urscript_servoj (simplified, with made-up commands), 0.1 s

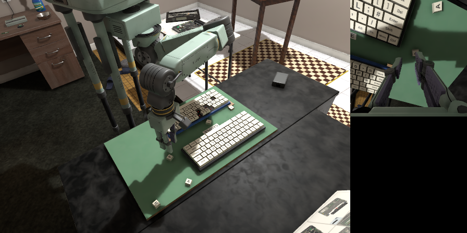R joints -13 112 83 99 66 94 -92, 600 -313 77, 0 1 -100, 7 -100 -1, 28. Torso joints 589. Base. Camera 950 -620 635, -51 51 -69, 77 63 -10
servoj([-0.2344, 1.9634, 1.4434, 1.7338, 1.1596, 1.6330, -1.6051])
rq_move(195)
set_torso([0.589])
set_base([0.000, 0.000, 0.0000])

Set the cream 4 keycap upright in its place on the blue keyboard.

servoj([-0.1933, 1.9534, 1.4729, 1.6993, 1.1807, 1.6116, -1.6256])
set_base([0.000, 0.000, -0.0001])
